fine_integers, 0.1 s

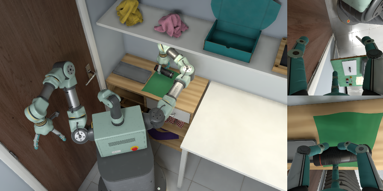R 576 -389 98, 5 1 -100, -95 -31 -5, 45, tips 0 -27 144, 19 5 142, -38 24 148. L 16 369 345, 3 6 -100, -37 -93 -7, 142, tips 0 82 147, 71 -41 147, -71 -41 147. Base. Camera -791 -39 1579, 61 -9 -79, -20 -98 -5
57565,-38942,9794,-25096,18175,-542,4492,0,-2685,14431,1926,469,14204,-3798,2358,14753,1567,36904,34523,-30199,5762,-291,14210,0,8200,14657,7109,-4103,14653,-7109,-4105,14653,0,0,0

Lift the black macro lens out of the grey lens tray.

55723,-40389,6524,-26604,18533,115,2995,0,-1825,14160,940,989,13945,-1189,233,13737,1553,36910,34519,-30212,5763,-293,14210,0,8201,14656,7111,-4104,14652,-7110,-4105,14652,7,8,3
